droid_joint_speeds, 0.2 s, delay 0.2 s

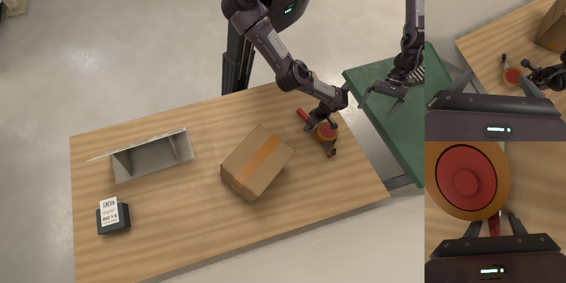R joints 57 -6 -106 42 -58 -13 -35, 460 24 16, 0 0 -100, -12 -99 0, 60. L joints 87 45 -112 85 -30 12 74, 605 131 253, 29 -54 -79, -88 -48 0, 109. Torso joints 917. Base. Camera 544 -701 1069, -31 22 -92, 63 78 -3

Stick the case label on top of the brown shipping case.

[0.13, 0.16, 0.10, 0.39, -0.16, -0.11, 0.18, 0.46, 0.00, 0.00, 0.00, 0.00, 0.00, 0.00, 0.00, 0.00, 0.000, 0.000, 0.000, 0.00]
